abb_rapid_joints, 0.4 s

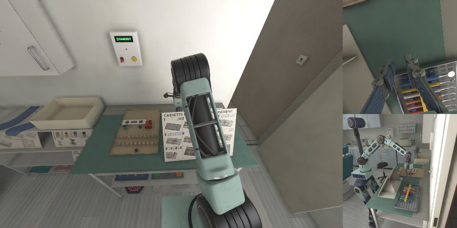R joints -17 45 -16 82 13 55 -92, 604 62 91, 0 -1 -100, 100 0 0, 23. Torso joints 421. Base. Camera 3 132 682, 72 -3 -69, -4 -100 0
MoveAbsJ [-16.6,45.3,-15.8,81.7,12.9,55.1,-92.2], vmax, fine, tool0;
g_MoveTo 23.4;
Set_torso [420.7];
Set_base [0.0,0.0,0.0];

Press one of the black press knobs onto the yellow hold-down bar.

MoveAbsJ [-27.5,46.8,-16.3,79.0,14.0,56.5,-81.7], vmax, fine, tool0;
Set_base [0.0,0.1,0.0];
